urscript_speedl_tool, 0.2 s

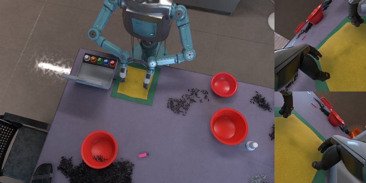R -191 1750 693, 0 100 -1, -27 -1 -96, 45, tips 15 17 124, 21 76 126, 5 77 125. L -6 1750 642, 0 100 -1, 27 1 96, 63, tips 15 -8 124, 21 -86 125, 4 -85 125. Base. Camera 1800, -5 95 31, 100 5 0

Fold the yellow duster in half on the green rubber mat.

speedl(in_tool([-0.004, -0.001, 0.024, 0.00, 0.00, 0.00]), a=5) # right
rq_move(79) # right
set_thumb([0.000, -0.052, 0.000]) # right
set_index([0.000, 0.052, 0.000]) # right
set_middle([0.000, 0.051, 0.000]) # right
speedl(in_tool([-0.004, -0.003, 0.025, 0.04, 0.02, -0.04]), a=5) # left
rq_move(69) # left
set_thumb([0.000, 0.010, 0.000]) # left
set_index([0.000, -0.010, 0.000]) # left
set_middle([0.000, -0.010, 0.000]) # left
set_base([0.000, 0.000, 0.00])
